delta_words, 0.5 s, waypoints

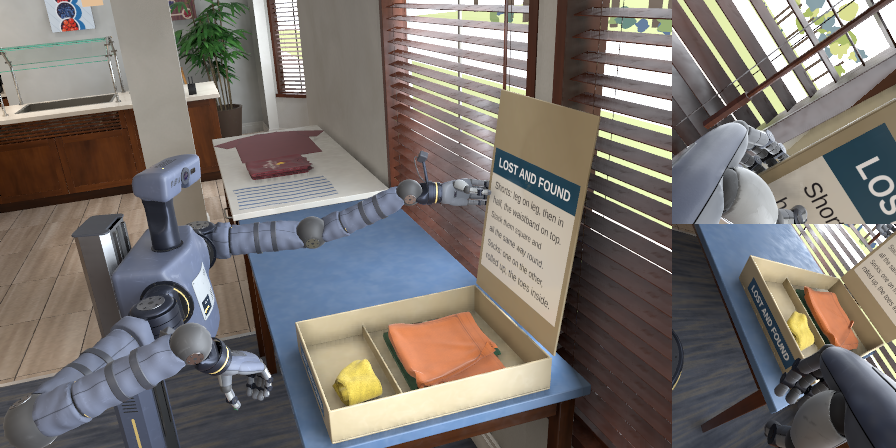R -253 761 974, 0 100 0, 61 0 79, 26, tips 15 26 124, 21 67 125, 4 68 125, -12 67 122, -28 70 109. L 376 555 1514, 79 -1 -61, -61 -15 -78, 44, tips 15 -17 124, 21 -76 125, 4 -77 125, -13 -77 122, -27 -79 109. Base. Camera 938, -3 38 93, 100 9 0

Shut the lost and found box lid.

R right 0 open 1t500499500i500500500m500501500r500500500l500500500 L left 16 up 3 near 4 tipaway 1 cw 3 tipright 3 close 15t500493500i500508500m500509500r500509500l500502500 B500500500
